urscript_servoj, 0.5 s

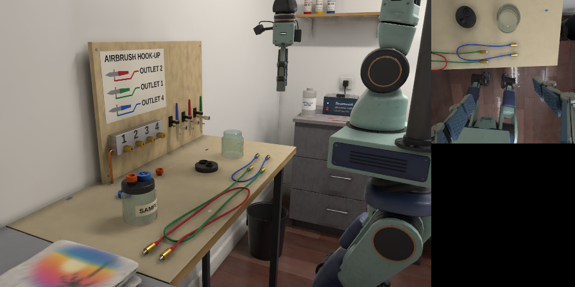R joints -13 -9 -20 128 -4 61 -27, 324 -54 269, -1 -1 -100, 37 -93 1, 111. Torso joints 377. Base. Camera -136 971 407, 55 -79 -29, -82 -57 0
servoj([-0.2224, -0.1591, -0.3560, 2.2384, -0.0766, 1.0624, -0.4693])
rq_move(51)
set_torso([0.377])
set_base([0.000, 0.000, 0.0000])

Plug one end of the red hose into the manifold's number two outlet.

servoj([-0.3387, 0.0713, -0.2320, 2.1482, 0.0160, 0.9221, -0.4250])
rq_move(72)
